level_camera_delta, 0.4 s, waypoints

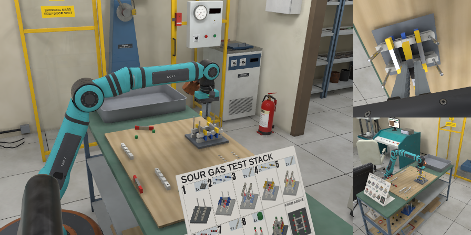R 146 607 1464, -1 100 0, -92 0 -40, 9. Base. Camera 758, 0 39 92, 100 -1 0

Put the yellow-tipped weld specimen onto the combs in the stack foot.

R511550498500498500491 B500500500
